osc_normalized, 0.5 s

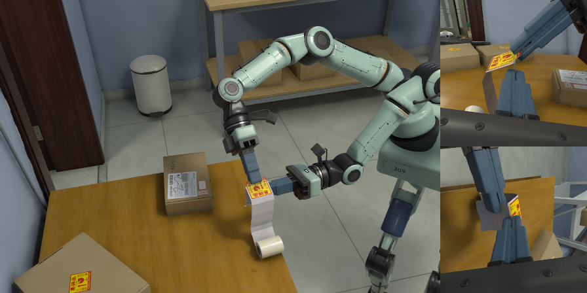R 484 -366 171, 43 59 -68, 40 54 74, 0. L 466 -340 132, 80 -60 2, -59 -79 -18, 0. Camera 1183 48 875, -65 -47 -60, -55 83 -6

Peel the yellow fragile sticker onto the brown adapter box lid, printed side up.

[0.121, 0.114, 0.149, 0.000, 0.003, 0.068, 1.00, 0.121, 0.112, 0.143, 0.001, 0.002, 0.069, 1.00]
